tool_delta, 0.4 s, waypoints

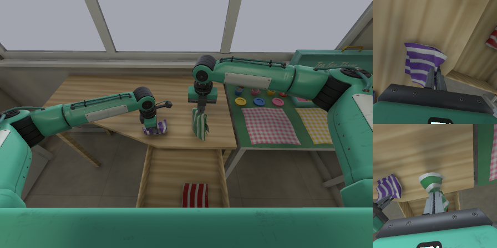R 64 488 449, 1 100 1, 100 -1 -6, 3. L -155 602 429, 4 100 0, 17 -1 -98, 5. Base. Head 0 52. Camera 1395, 0 79 61, 100 0 0

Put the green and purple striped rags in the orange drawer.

R363554513499499496502 L500500500500500500495
